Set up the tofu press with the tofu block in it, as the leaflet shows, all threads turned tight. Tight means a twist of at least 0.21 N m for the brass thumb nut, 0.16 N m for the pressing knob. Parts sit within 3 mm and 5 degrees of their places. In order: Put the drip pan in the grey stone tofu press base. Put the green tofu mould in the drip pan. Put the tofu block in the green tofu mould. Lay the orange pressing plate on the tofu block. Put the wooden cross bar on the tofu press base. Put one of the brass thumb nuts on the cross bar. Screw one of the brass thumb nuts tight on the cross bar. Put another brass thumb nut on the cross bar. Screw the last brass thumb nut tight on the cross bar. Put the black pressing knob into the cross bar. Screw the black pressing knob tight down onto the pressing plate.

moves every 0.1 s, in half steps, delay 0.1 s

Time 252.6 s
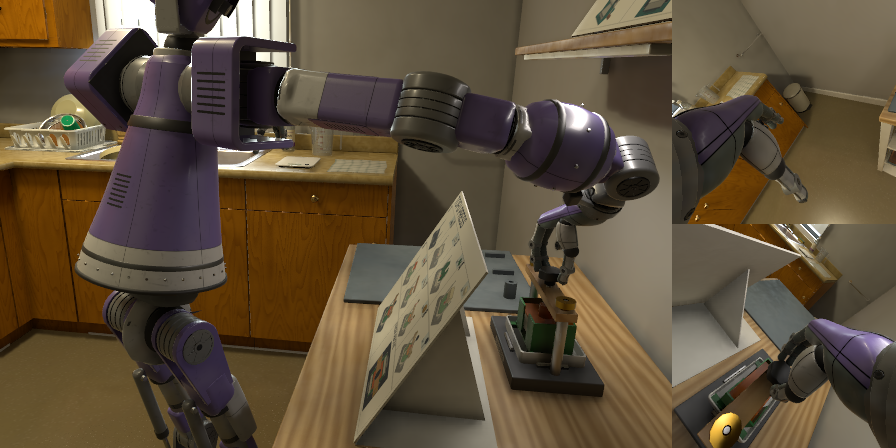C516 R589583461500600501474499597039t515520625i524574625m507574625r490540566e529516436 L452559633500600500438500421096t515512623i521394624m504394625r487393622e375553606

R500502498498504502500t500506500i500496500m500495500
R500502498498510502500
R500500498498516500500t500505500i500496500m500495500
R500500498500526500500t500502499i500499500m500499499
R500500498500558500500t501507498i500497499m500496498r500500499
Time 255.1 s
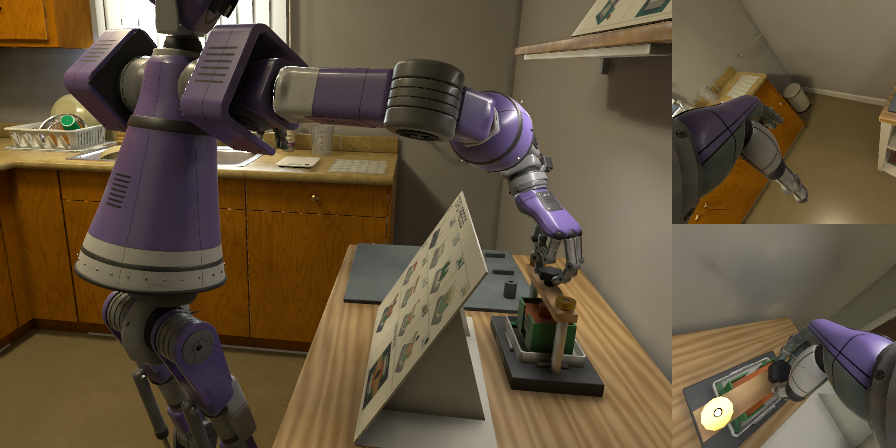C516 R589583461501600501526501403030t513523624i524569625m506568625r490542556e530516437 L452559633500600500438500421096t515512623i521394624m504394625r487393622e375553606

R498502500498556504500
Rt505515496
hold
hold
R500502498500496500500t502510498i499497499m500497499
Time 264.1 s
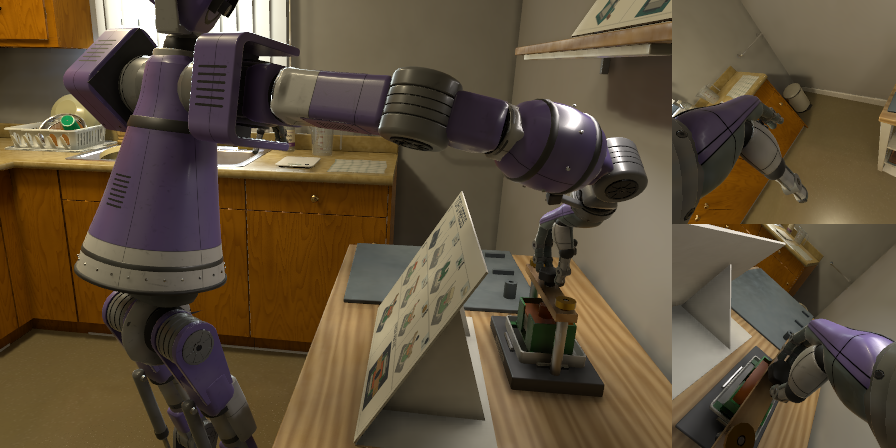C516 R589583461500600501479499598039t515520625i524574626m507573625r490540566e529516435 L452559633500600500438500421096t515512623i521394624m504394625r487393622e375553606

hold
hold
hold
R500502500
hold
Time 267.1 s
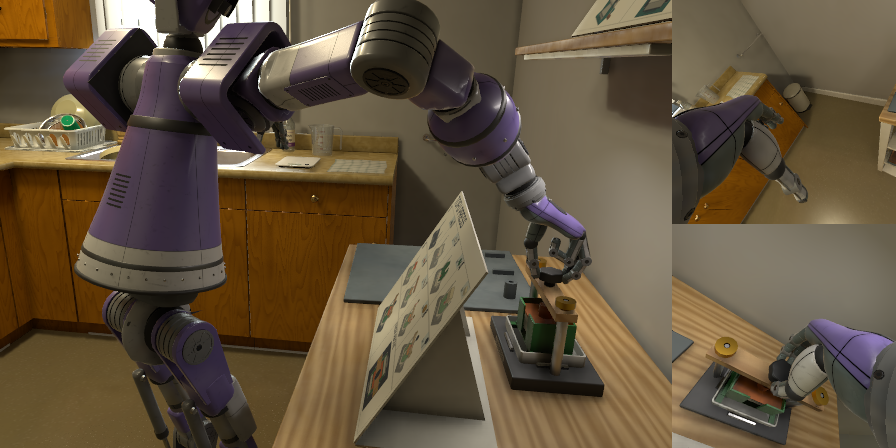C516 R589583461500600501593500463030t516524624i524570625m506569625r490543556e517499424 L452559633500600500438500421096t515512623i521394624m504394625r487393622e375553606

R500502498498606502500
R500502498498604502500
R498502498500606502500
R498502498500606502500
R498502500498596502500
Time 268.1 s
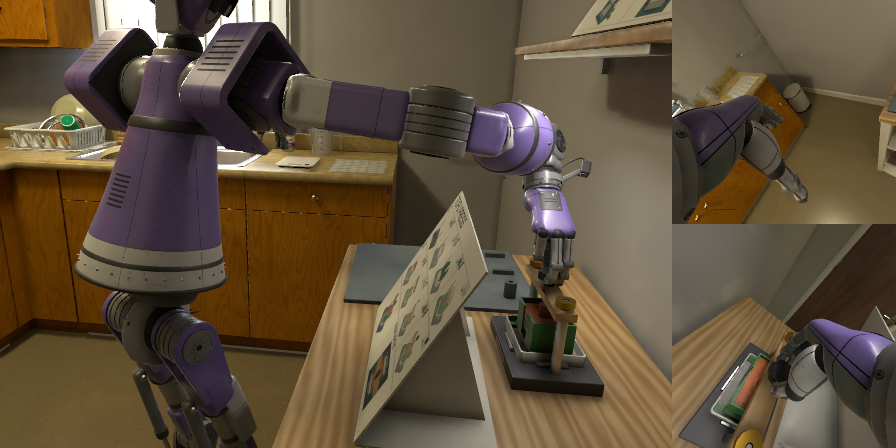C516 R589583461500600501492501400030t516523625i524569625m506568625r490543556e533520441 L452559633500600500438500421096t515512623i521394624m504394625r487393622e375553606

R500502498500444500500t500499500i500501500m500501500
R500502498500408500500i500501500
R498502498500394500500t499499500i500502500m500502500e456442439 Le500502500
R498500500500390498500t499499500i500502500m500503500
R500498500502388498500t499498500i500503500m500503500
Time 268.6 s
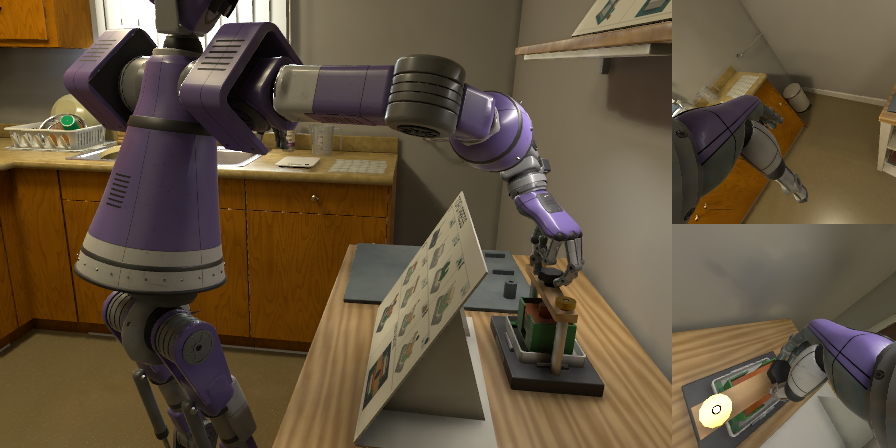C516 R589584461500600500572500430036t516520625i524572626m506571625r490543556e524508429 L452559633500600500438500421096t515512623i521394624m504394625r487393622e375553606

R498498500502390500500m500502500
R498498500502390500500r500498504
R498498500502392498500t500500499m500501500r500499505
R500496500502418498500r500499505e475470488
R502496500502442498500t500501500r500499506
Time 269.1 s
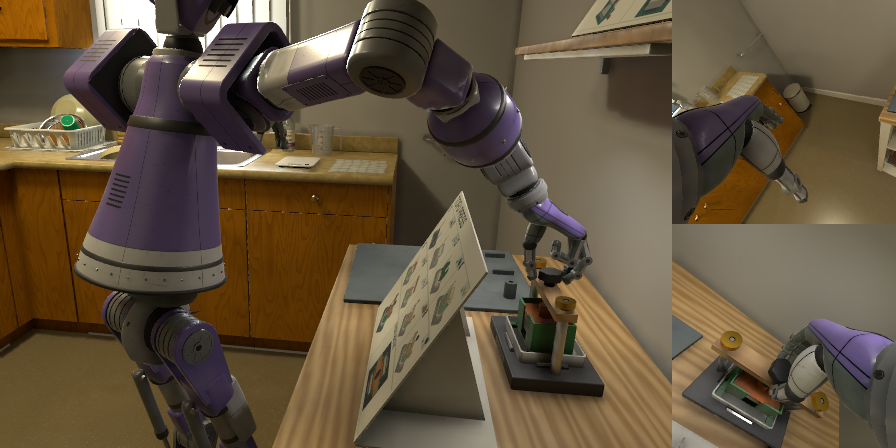C516 R589584461499600500599501512039t515519624i524574626m506573625r490541561e513495421 L452559633500600500438500421096t515512623i521394624m504394625r487393622e375553606

R502498500502452498500
R500498500502456498500r500499503
R502496498500460498500
R504498496500464498500r500500501
R502500498500466500500
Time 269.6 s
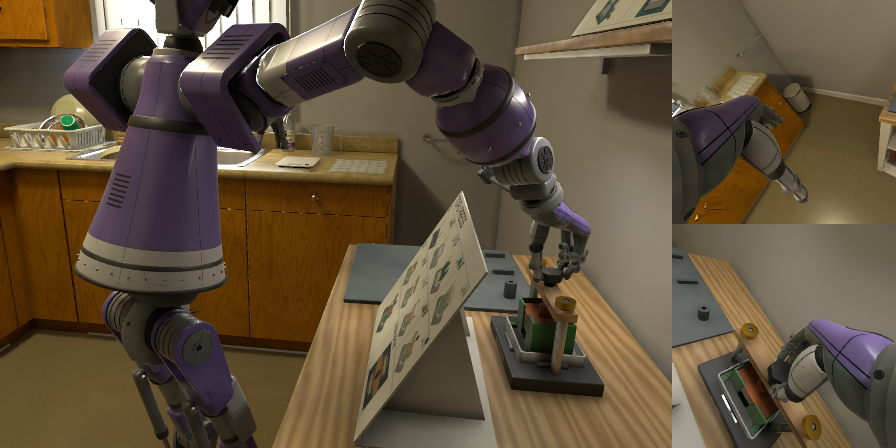C516 R589584460500600500589500546039t515520625i524574626m506573625r490540565e513493422 L452559633500600500438500421096t515512623i521394624m504394625r487393622e375553606

R500500500500464500500
R498502500500452500500
R498502502500440500500
R500502502500430500500
R500502502500414500500
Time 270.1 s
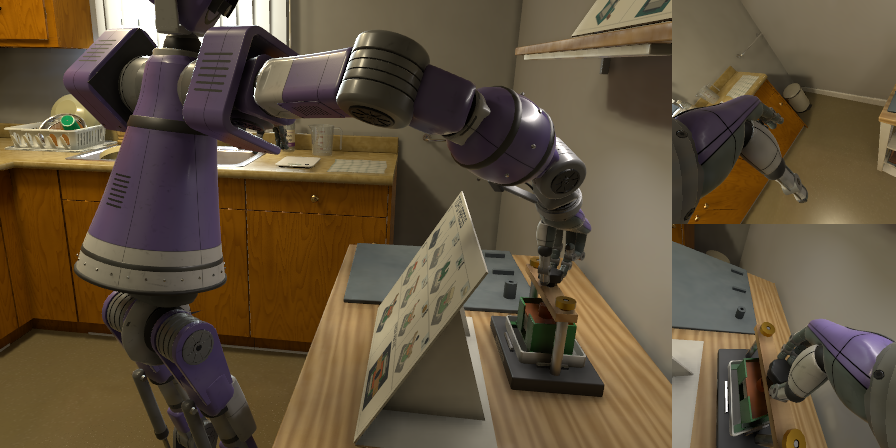C516 R589584461499600500556501583039t515520625i524574626m506573625r490540566e513508418 L452559633500600500438500421096t515512623i521394624m504394625r487393622e375553606

R500500502500400498500
R502500502500394498500
R502502502498400498500
R500500502500436498500
R498502500498478500500
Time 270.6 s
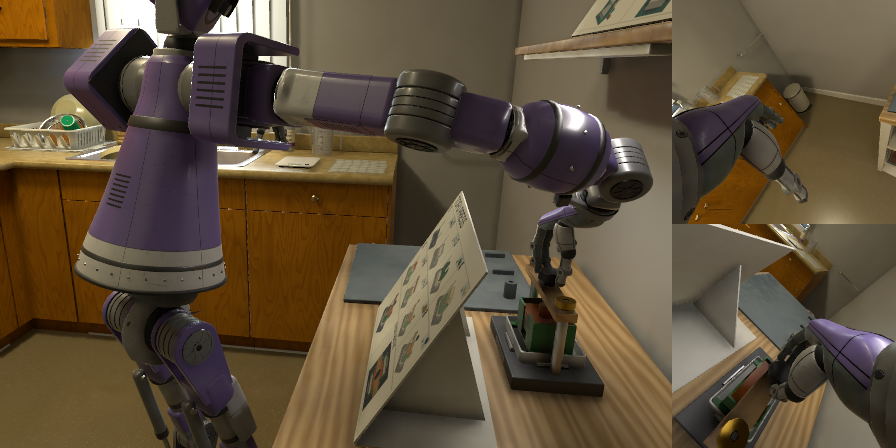C516 R589583461500600501476499597039t515520625i524574626m506573625r490540566e529516435 L452559633500600500438500421096t515512623i521394624m504394625r487393622e375553606

R498502496
hold
Rt500504500i500496500m500497500
R500502500500504500500t500506500i500494500m500495500
R500500500500508500500t499506500i500494500m500495500
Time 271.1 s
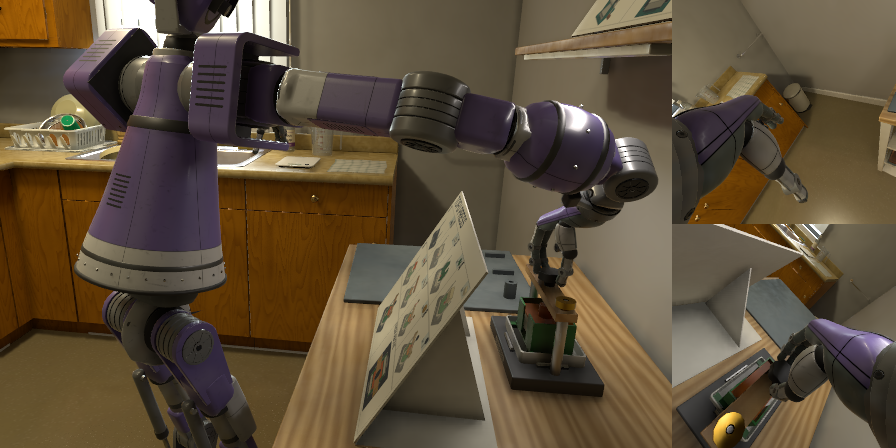C516 R589583461500600500476500597033t515523625i524570626m506571625r490540566e529516435 L452559633500600500438500421096t515512623i521394624m504394625r487393622e375553606

R500498498500514500500t500501500i500499500m500498500
R500500498500526500500t500506498i499496499m500498499
R500502498500558502500t502512497i499494498m500495498r500500497
R500500498500588502500t502516496i498491498m500493498
R500500496500602500500r500500497
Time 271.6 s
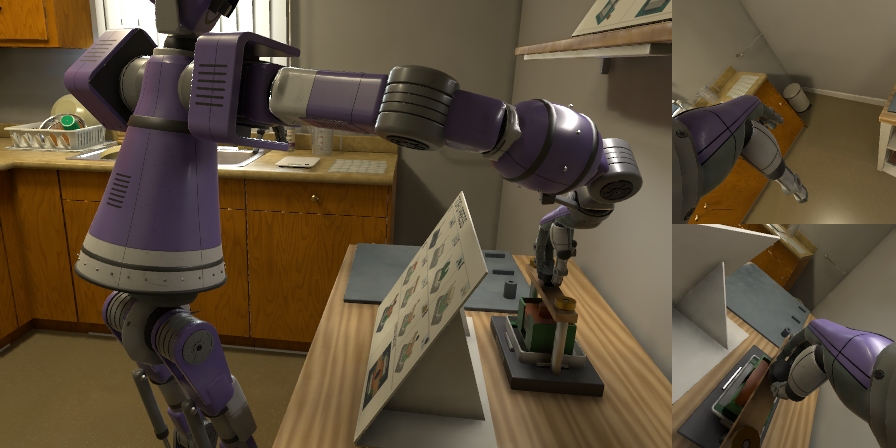C516 R589584461499600499528501596030t515525624i524570626m506570625r490540563e520513424 L452559633500600500438500421096t515512623i521394624m504394625r487393622e375553606

R500500496500602500500r500500497
R500498498500586500500t502514497m500493498
R502498498500570500500r500500497
R502498496500562500500
R502498498500550498500r500501497e507442520
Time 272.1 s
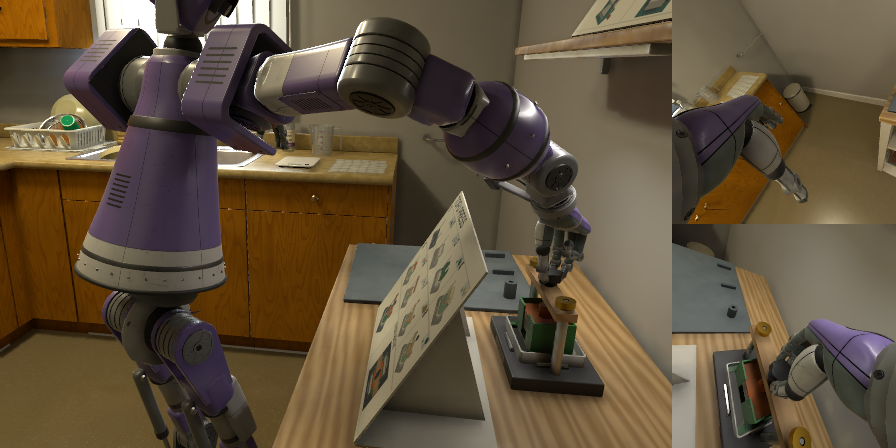C516 R589584461499600500582501558030t516525624i524570626m506570625r490540559e512499419 L452559633500600500438500421096t515512623i521394624m504394625r487393622e375553606

R500498498500542500500
R500500500500536502500e510464521
R498500500500540502500t500514497r500501499e500496502
R498500500500552502500e491524485
R498502498500560500500
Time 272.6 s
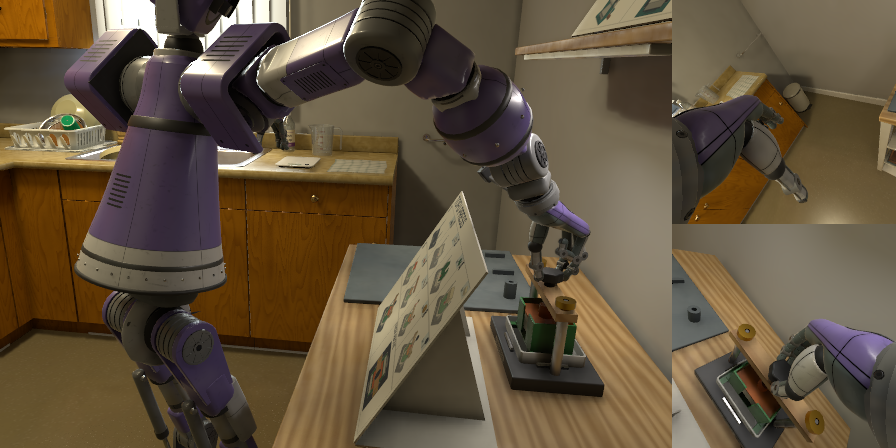C516 R589584461499600500598501520030t515525625i524570626m506570625r490542557e513494421 L452559633500600500438500421096t515512623i521394624m504394625r487393622e375553606

R498502498500570500500i499491498r499501499
R500502498500588502500
R500502498498600502500
R500502498498606502500
R498504498498608502500
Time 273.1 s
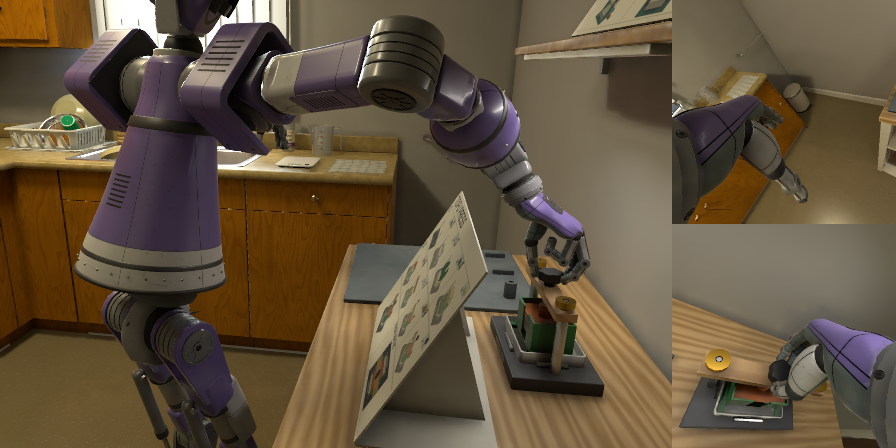C516 R589583461500600501580501440030t515524625i524569626m506569625r489543556e520504426 L452559633500600500438500421096t515512623i521394624m504394625r487393622e375553606

R498504498498604502500
R500502498498604502500
R498504498498606502500
R498504498498590502500
R498502498500548502500
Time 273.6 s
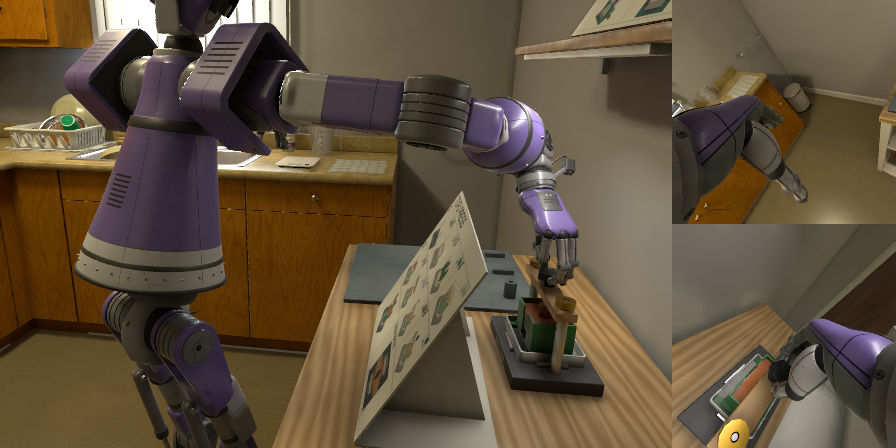C516 R589583461501600500497500400030t515523625i524569626m506569625r489543556e532519441 L452559633500600500438500421096t515512623i521394624m504394625r487393622e375553606

hold
Rt502516496i499493498m499495498
hold
Rt501510498i499496499m500497499
R498502498500492500500t500502500i500499500m501500500
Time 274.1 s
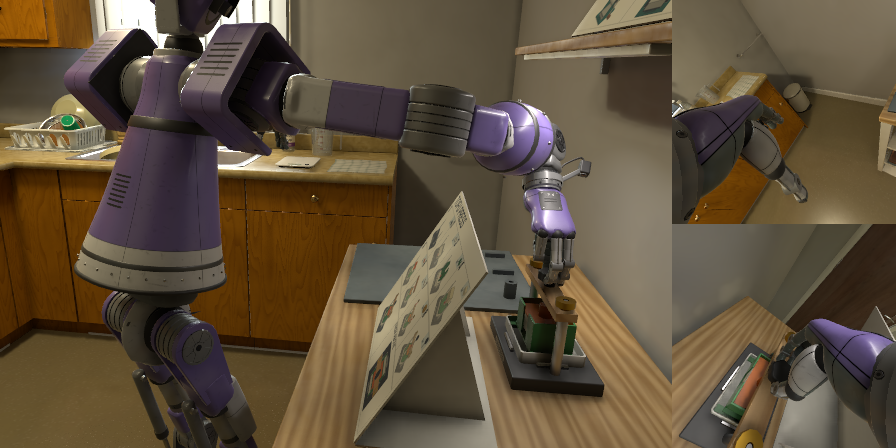C516 R589583461501600501492501400031t515523625i524569625m506569625r489543556e533519442 L452559633500600500438500421096t515512623i521394624m504394625r487393622e375553606

R498502498500472500500t500499500i500501500m501501500
R500502496500434500500t499499500i500501500m500502500
R500502498500404500500t499499500i500502500m500502500
R498500498500392500500t499498500i500503500m500503500e452444437
R498498500500390500500t499497499i500504500
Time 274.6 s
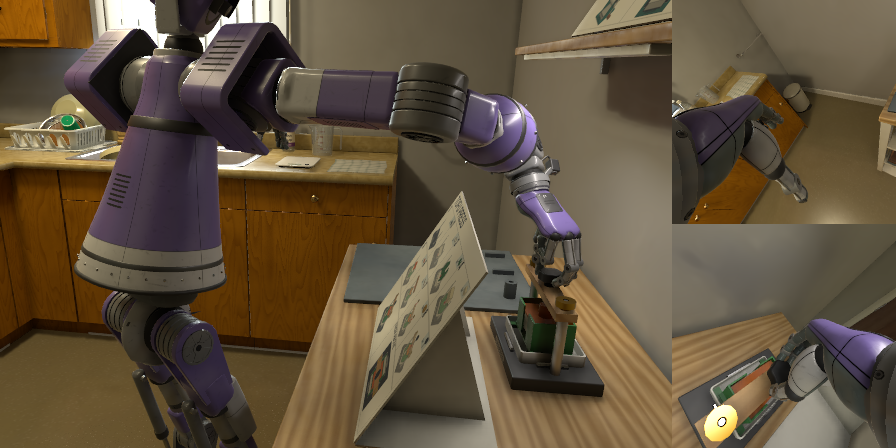C516 R589584461500600500553500415037t516520625i525572626m506571625r489543556e526510431 L452559633500600500438500421096t515512623i521394624m504394625r487393622e375553606

R500498500502390500500
R500500500502390500500t500499500i499501500r500498504
R500498500502392498500t500501500m500501500r500499505
R498498500502400498500t500502500r501499505
R500496500502426498500r501499505
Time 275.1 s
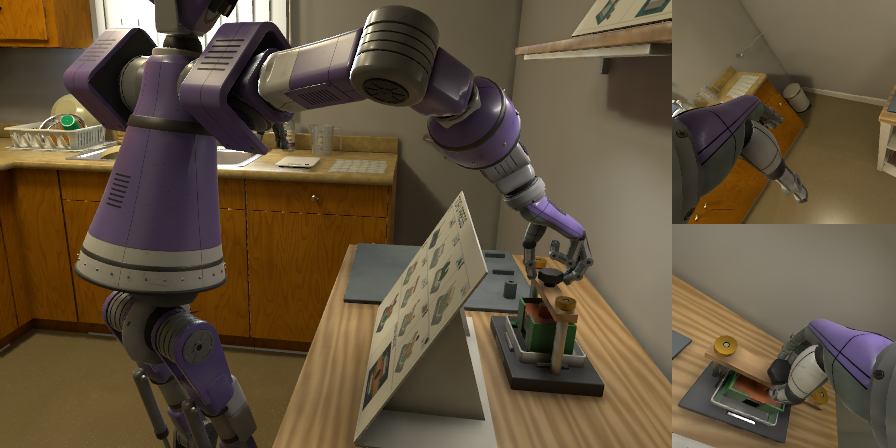C516 R589584461499600499600501505040t515519624i524574626m507574625r490541561e514497421 L452559633500600500438500421096t515512623i521394624m504394625r487393622e375553606

R502496500504446498500r500499505
R502498500502452500500i500499500
R502498500500458498500r500500502
R504498498500462498500
R504498498500464498500
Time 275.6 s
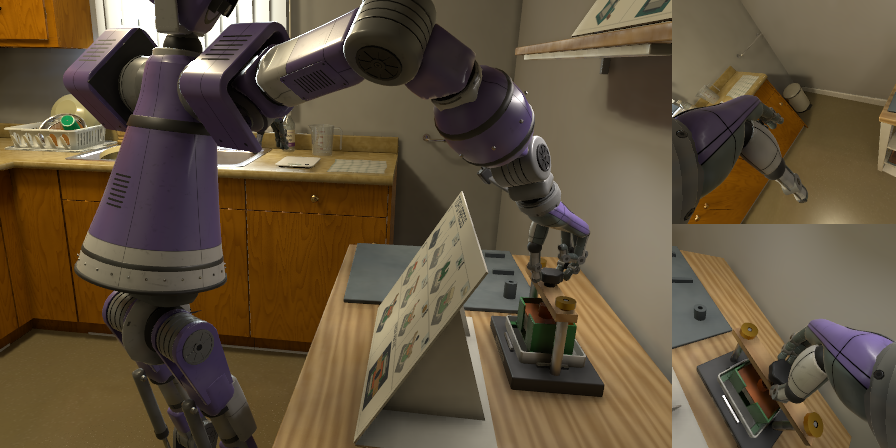C516 R589584460500600499589501546039t515519624i524573625m507574625r490541566e513492422 L452559633500600500438500421096t515512623i521394624m504394625r487393622e375553606

R500500500502464500500
R498502500500456500500
R498502500500444500500
R500500500500436500500
R500502502500422500500
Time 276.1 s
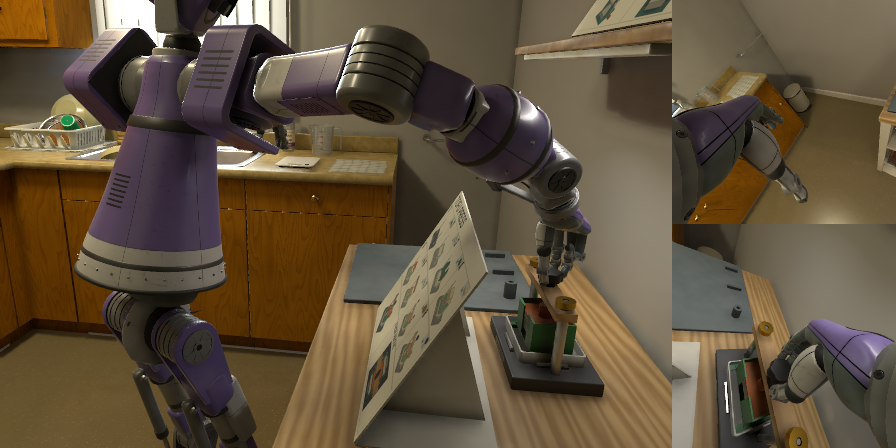C516 R589584461499600500561501579039t515519624i524574626m507574625r490541566e512507418 L452559633500600500438500421096t515512623i521394624m504394625r487393622e375553606

R500502502500404498500
R502500502500392498500
R502500500500392498500
R500500502500420498500
R498500502498462500500
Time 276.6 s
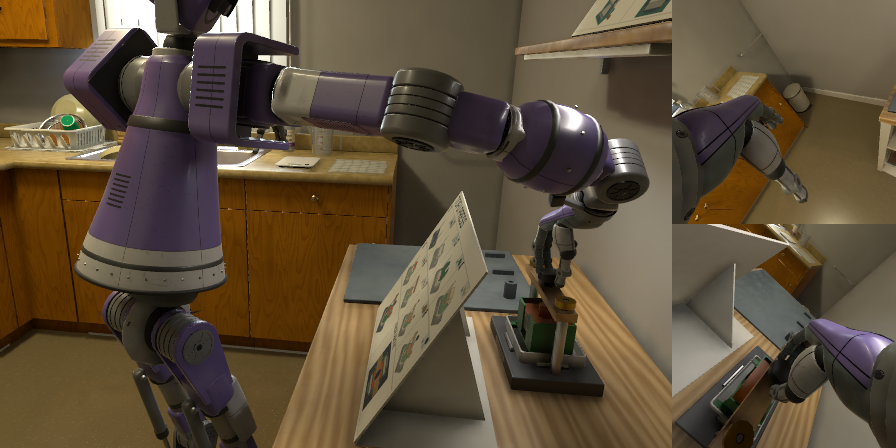C516 R589583461501600501475499597039t515519624i524573626m507574625r490541566e528516434 L452559633500600500438500421096t515512623i521394624m504394625r487393622e375553606

R498502498
hold
Rt500501500i500499500
R500502500500504500500t500505500i500495500m500496500
R500500500500506500500t500505500i500495500
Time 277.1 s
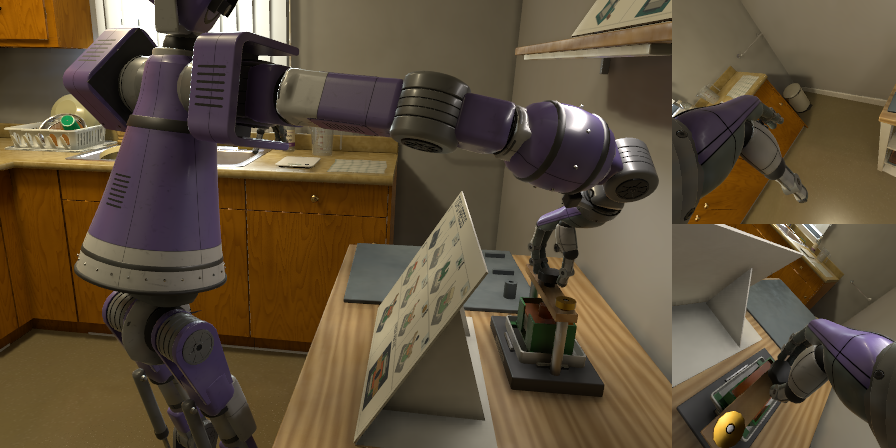C516 R589584461500600500475500597034t515522624i524571626m507572625r490541566e529516435 L452559633500600500438500421096t515512623i521394624m504394625r487393622e375553606

R500500498500512500500t500505500i500494500m500496500
R500500498500520500500t500501500i500498500m500500501
R500500498500544500500t501506499i499496499m500498500r500500499
R502500498498578502500t502511497i499494498m500495498r500500497
R500500498500598502500t502515496i499492497m499493497
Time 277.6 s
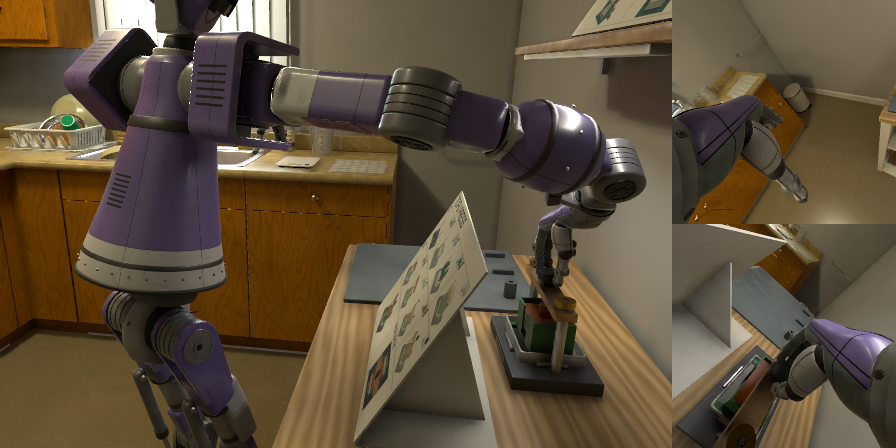C516 R589584461499600499512501599031t515524624i524570626m507571625r490541565e521513426 L452559633500600500438500421096t515512623i521394624m504394625r487393622e375553606

R500500496500602500500t501513497i499491498r500500497
R500498496500594500500r500500497
R500498498502576498500
R502498498500564498500r500500497
R502498498500554500500e503442516
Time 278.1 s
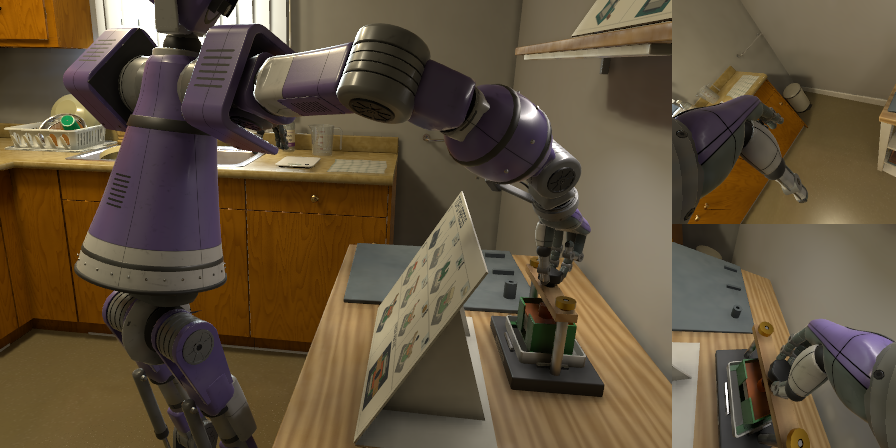C516 R589584461499600499579501561030t515525624i525570626m506570625r490541560e512500418 L452559633500600500438500421096t515512623i521394624m504394625r487393622e375553606

R502498498500544500500r500501497
R500498500500538500500e510458521
R498500500500538500500e503482508
R498500500502546502500r500501498e493516490
R498500498500556502500t502510498i498492498m501496499
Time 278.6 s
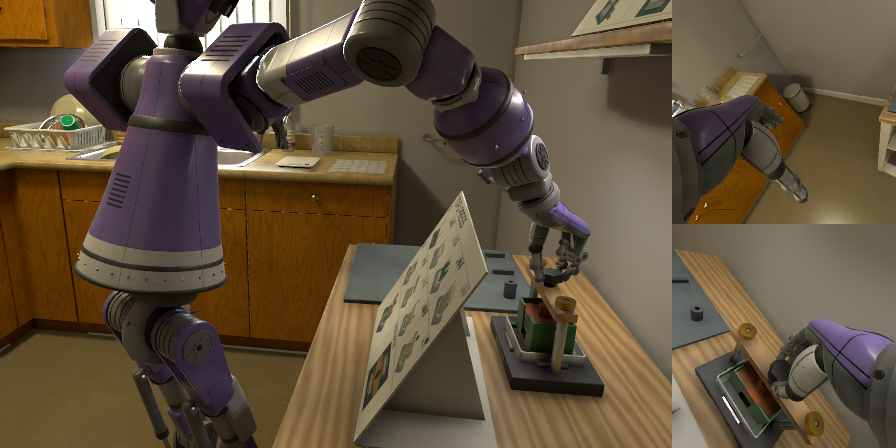C516 R589584461499600500598501519030t514525624i525570626m506570625r490542556e513494421 L452559633500600500438500421096t515512623i521394624m504394625r487393622e375553606

R500500498500564500500t502512497i498491498m501495499r500501499
R500502498498580500500
R498502498498598502500
R500502498500604502500
R500502498498604502500
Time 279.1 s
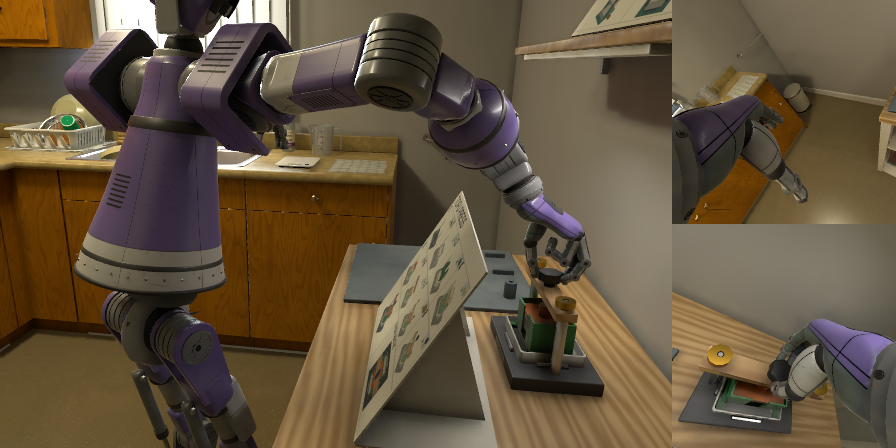C516 R589584461500600501585501448030t515524624i524569626m506569625r490543556e519503425 L452559633500600500438500421096t515512623i521394624m504394625r487393622e375553606

R498502498498608502500
R498502498498606502500
R500502498498604502500
R500504498498600502500
R498502498498566502500t502515497i498493498
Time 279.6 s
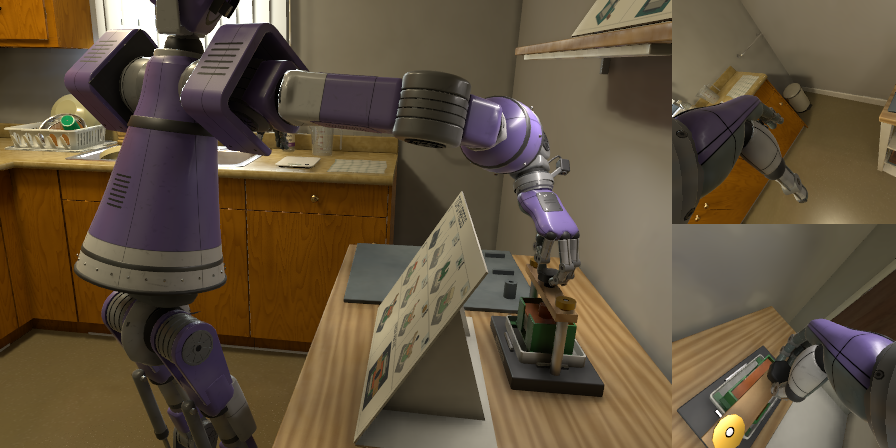C516 R589584461500600501501501400030t514523624i524568625m506568625r490543556e532518440 L452559633500600500438500421096t515512623i521394624m504394625r487393622e376553606

R498502498
R498502498500502500500
hold
Rt502512498i499495499m500497499
R500502498500494500500t500505500i500498500m500499500
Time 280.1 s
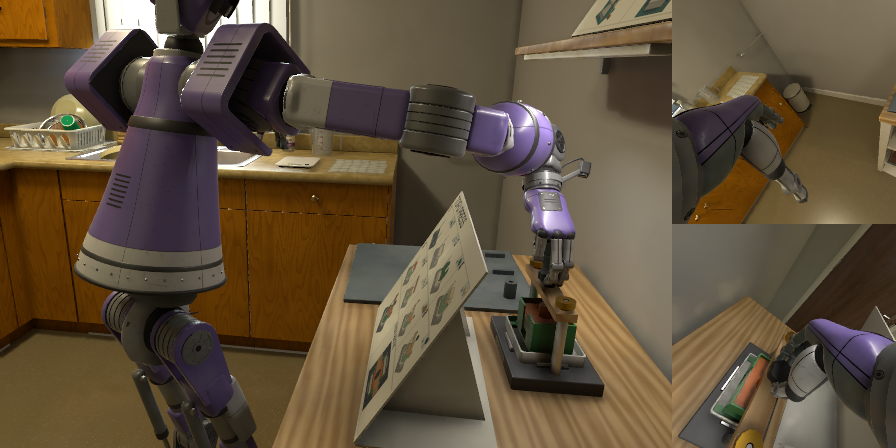C516 R589584461500600500491500400031t515523624i524569625m506569625r490543556e533520442 L452559633500600500438500421096t515512623i521394624m504394625r487393622e375553606

R500502498500484500500t500499500i500501500m500501500
R500502496500450500500
R500502496500412500500t499498500i500502500m500502500
R498500498500394500500t499498500i500502500m500503500
R498498500500390498500i500502500e448444437
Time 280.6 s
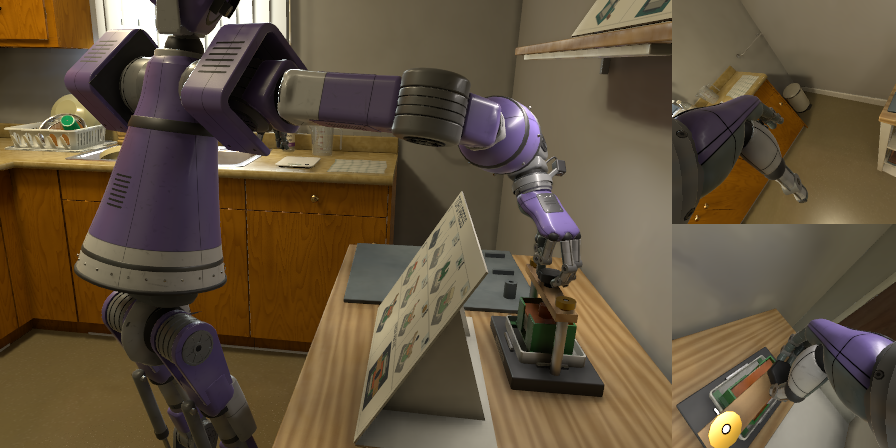C516 R589584461500600500546500411037t515520625i524571625m506571625r490543556e527511432 L452559633500600500438500421096t515512623i521394624m504394625r487393622e376553606

R498498500502390498500
R498498500502390500500i500501500r500499503
R498500500500388500500t500501500i500501500r500498506
R498498502502392500500i500501500m500501501r500497506
R500498500502412498500r500499506
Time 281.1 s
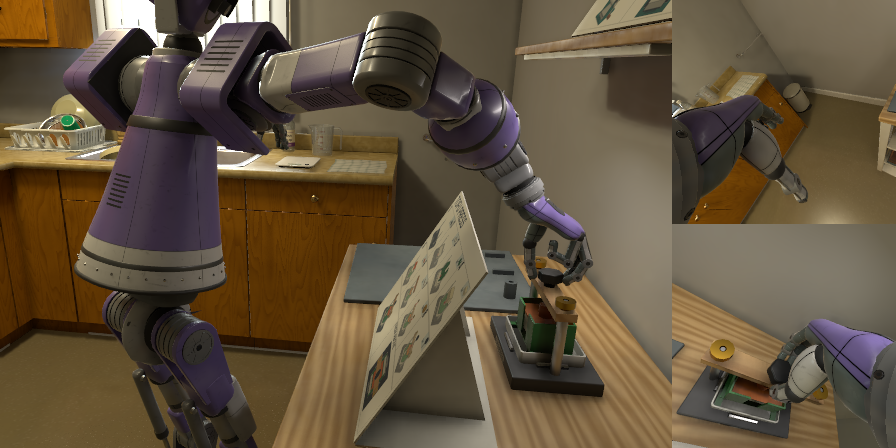C516 R589584461499600499600501500038t515520625i524573625m506573625r490540562e514498421 L452559633500600500438500421096t515512623i521394624m504394625r487393622e375553606

R502496498502438498500m500501500
R500496500502450498500
R500498502502454498500r500500501
R504498498502458498500
R504498496500462498500r500500501
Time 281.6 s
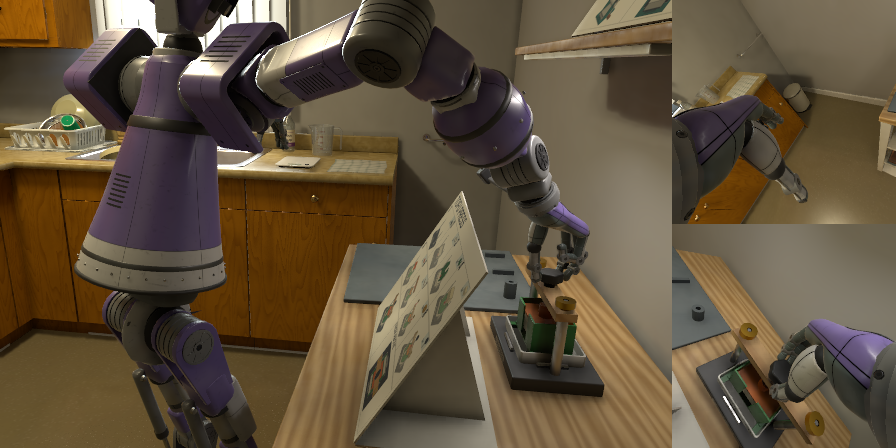C516 R589584460500600500590500544039t515520625i524573625m506574625r490540565e513493422 L452559633500600500438500421096t515512623i521394624m504394625r487393622e375553606

R502498498500464500500
R500500500500458500500
R498502502500446500500
R498502502500436500500
R500502502500424500500
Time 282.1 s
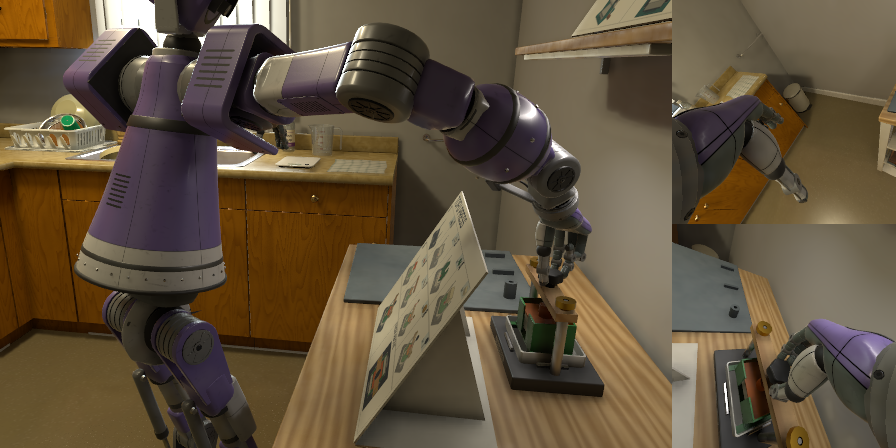C516 R589584461499600500563501577039t515520625i524573625m506574625r490540566e512507418 L452559633500600500438500421096t515512623i521394624m504394625r487393622e375553606

R500502500500408498500
R500500500500396498500
R502500502500394498500
R500500502500412498500
R500502502498456500500
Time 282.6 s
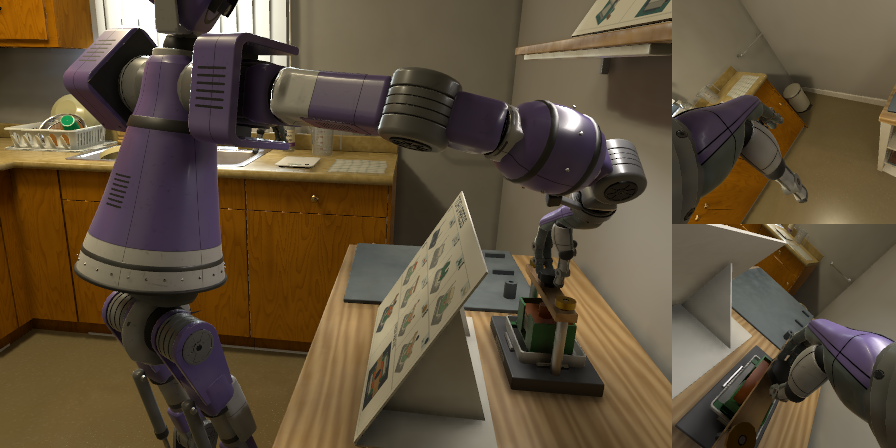C516 R589583461501600501476499597039t515520625i524573625m506574625r490540566e528516433 L452559633500600500438500421096t515512623i521394624m504394625r487393622e375553606

hold
hold
hold
R500500500500504500500t500506500i500495500m500496500
R500500500500508500500
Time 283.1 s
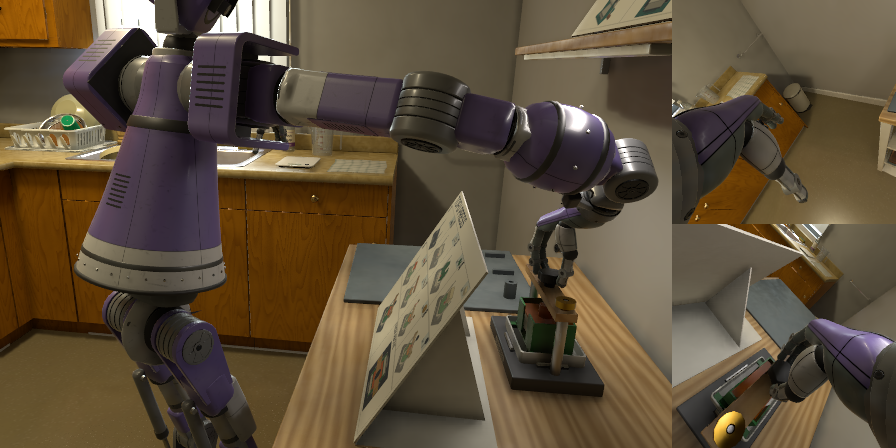C516 R589584461500600500476500597034t515523625i524571626m506572625r490540566e529516435 L452559633500600500438500421096t515512623i521394624m504394625r487393622e375553606

R500500498500514500500t500506500i500495500m500496500
R500500498500526500500t500502499i499499500m500499500
R500502498498558502500t501507498i499496499m500498499r500500499
R500502498498590502500t502513497i499494498m500495498r500500497
R498500496500600500500t502516496i499491498m500493498
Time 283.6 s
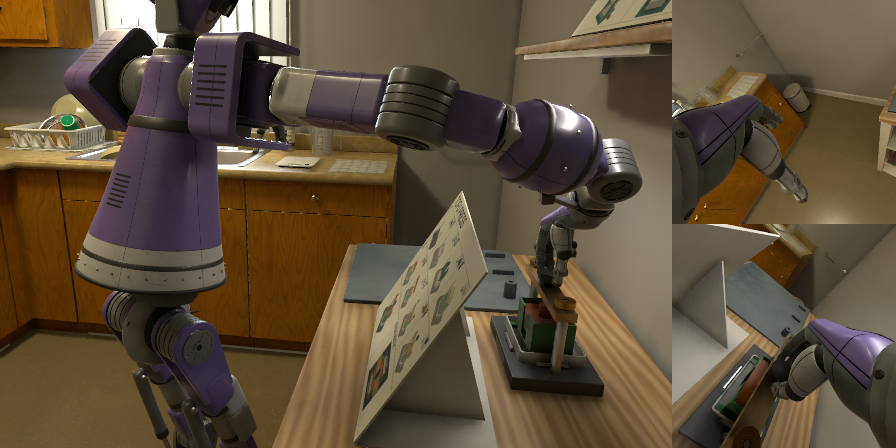C516 R589584461499600499519502598031t514525624i524570625m506571625r490540564e520513424 L452559633500600500438500421096t515512623i521394624m504394625r487393622e375553606

R498500496502598500500r500500497
R500498498502586500500t502513497r500500497
R500498498500568500500t503513497
R502498498500558498500r500500497e494448506
R502498498500552498500
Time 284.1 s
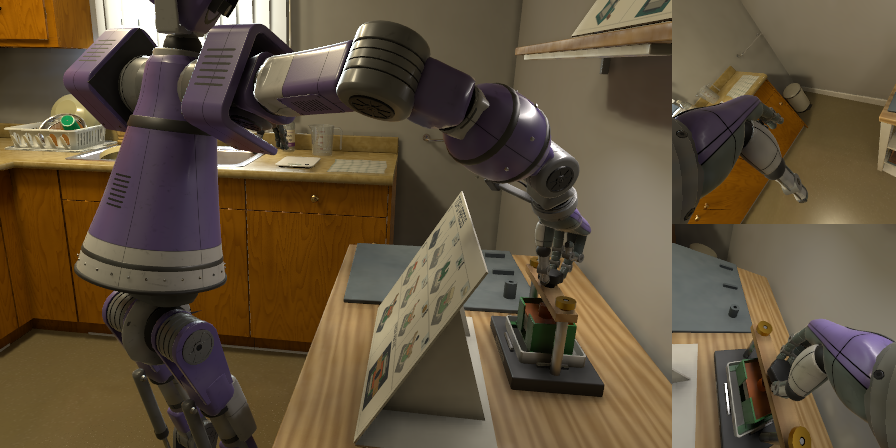C516 R589584461499600499581501558030t516525624i525571626m507570625r490541560e511500418 L452559633500600500438500421096t515512623i521394624m504394625r487393622e375553606

R500498500500542500500t501514497r500501497
R500498502500540502500e511460521
R498500502502540502500
R498500500502550500500r500501499
R498502498500560500500
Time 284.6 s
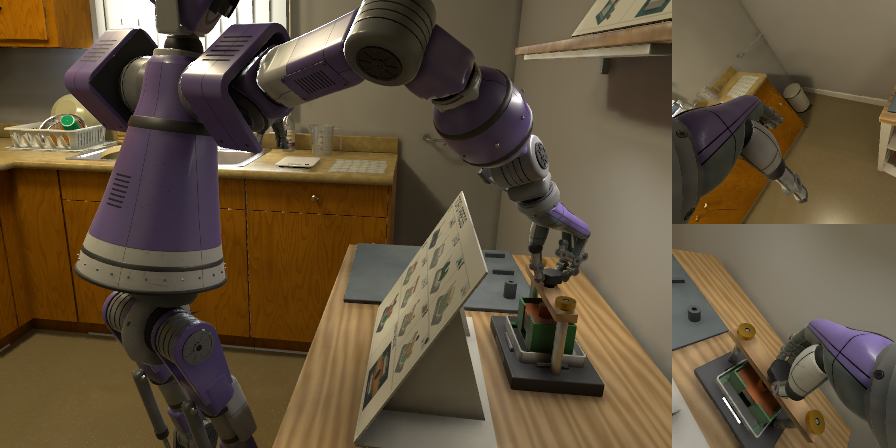C516 R589584461499600500598501520030t515525624i525570626m506570625r490542557e513493422 L452559633500600500438500421096t515512623i521394624m504394625r487393622e375553606

R500502498500564500500
R500502500498580502500
R500502500498594502500
R500502498500570500500
R500502498500530500500
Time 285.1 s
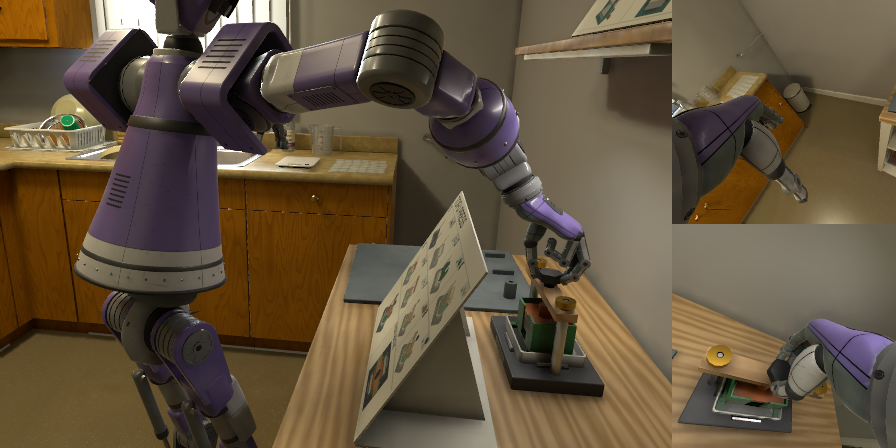C516 R589584461501600501587500452030t515525625i525570626m507570625r490542556e518501424 L452559633500600500438500421096t515512623i521394624m504394625r487393622e375553606

hold
hold
R500502498500504502500
R500502498500516502500t504523493i498487497m499491497
R500502498500550502500t505533488i497482495m499486495
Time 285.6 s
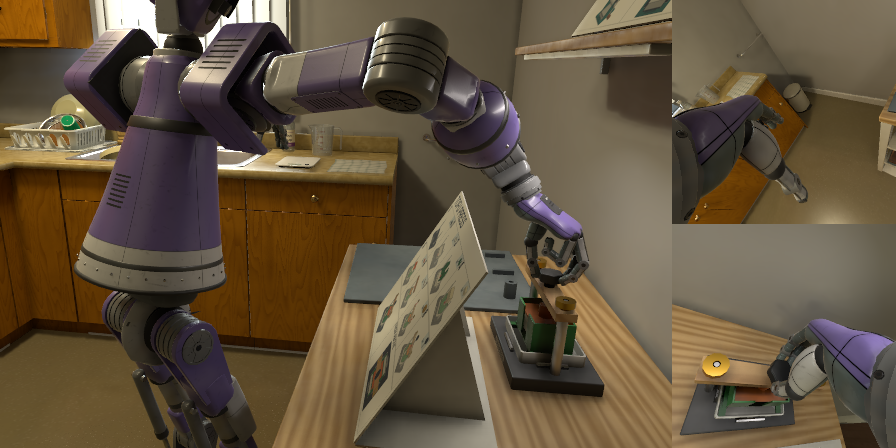C516 R589584461500600501585500447030t515525625i525570626m506569625r490542556e520502425 L452559633500600500438500421096t515512623i521394624m504394625r487393622e375553606

R500502498500586502500t505533487r500501500
R502502498498606502500t506535486i496481494m500485494
R500502496498600502500
R496502496498562502500t513535486
hold
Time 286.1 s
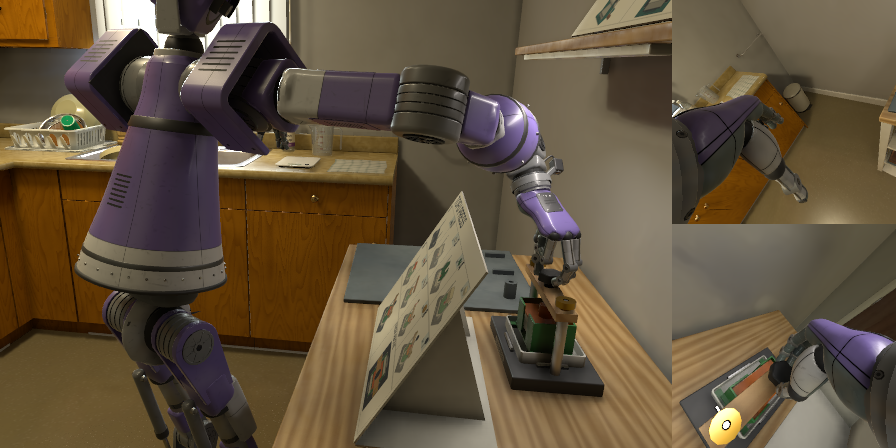C516 R590584461500600500522500402027t507526624i525567625m507569625r490543556e530515436 L452559633500600500438500421096t515512623i521394624m504394625r487393622e375553606

Rt517535486m498484494r500500499
hold
R498502496500502502500t514527491i497487496m499488496
Rt505509498i499495499m501496499r500500501
Rt500499500i500501500m501501500r500500501
